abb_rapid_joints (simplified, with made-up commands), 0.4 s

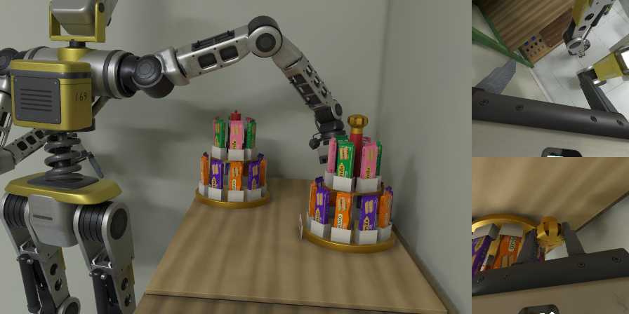R joints -25 118 -37 77 -59 42 -88, 247 -704 944, -12 -30 -95, 91 -42 1, 39. L joints -25 7 1 134 48 -105 71, 212 113 858, -5 -62 -78, -82 47 -32, 110. Torso joints 468. Base. Camera -1115 -844 1292, 93 31 -20, 33 -94 4
T_ROB_R: MoveAbsJ [-25.4,118.4,-37.4,77.4,-58.9,41.5,-87.6], v10, fine, tool0;
T_ROB_R: g_MoveTo 38.7;
T_ROB_L: MoveAbsJ [-24.9,7.3,1.4,134.1,47.9,-104.8,71.0], v10, fine, tool0;
T_ROB_L: g_MoveTo 110.0;
Set_torso [468.3];
Set_base [0.0,0.0,0.0];

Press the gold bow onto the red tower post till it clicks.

T_ROB_R: MoveAbsJ [-21.0,131.3,-40.7,85.5,-42.2,52.3,-61.8], v300, fine, tool0;
T_ROB_R: g_MoveTo 34.3;
T_ROB_L: MoveAbsJ [-24.9,7.3,1.4,134.1,47.9,-104.7,70.9], v10, fine, tool0;
